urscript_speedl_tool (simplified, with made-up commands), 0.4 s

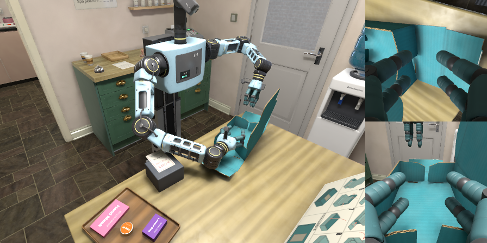R 244 568 760, 59 5 80, 81 -4 -59, 47, tips 18 -32 131, 19 32 131, -19 33 132, -19 -31 131. L 375 548 1011, -30 87 -40, 52 50 70, 27, tips 19 19 131, 19 -24 131, -19 -28 131, -19 23 131. Base. Camera 663, -1 55 83, 100 1 0

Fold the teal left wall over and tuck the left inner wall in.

right: speedl(in_tool([0.000, 0.000, 0.001, 0.00, 0.00, 0.00]), a=5)
right: rq_move(146)
right: set_thumb([0.000, 0.000, 0.000])
right: set_index([0.000, 0.000, 0.000])
right: set_middle([0.000, -0.005, -0.003])
right: set_ring([0.000, 0.000, 0.000])
left: speedl(in_tool([-0.014, 0.174, 0.004, 0.27, 0.00, 0.00]), a=5)
left: rq_move(230)
left: set_thumb([0.000, -0.016, 0.000])
left: set_index([0.000, 0.017, 0.000])
left: set_middle([0.000, 0.017, 0.000])
left: set_ring([0.000, -0.017, 0.000])
set_base([0.000, 0.000, 0.000])
